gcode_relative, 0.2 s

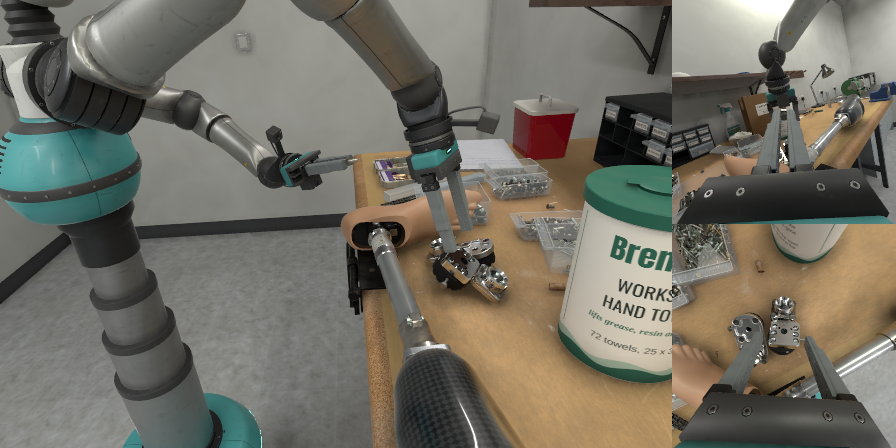R 361 -502 997, 7 -30 -95, -98 -21 0, 62. L 338 -286 1075, 0 -96 28, -99 -5 -16, 8. Camera -141 -785 1311, 60 66 -46, 71 -70 -8

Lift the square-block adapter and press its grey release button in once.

T1 G91 G1 X-0.7 Y-5.6 Z-16.5 A0.0 B0.0 C-0.2 S61.8
T2 G91 G1 X0.0 Y0.0 Z0.0 A0.0 B0.0 C0.0 S0.0
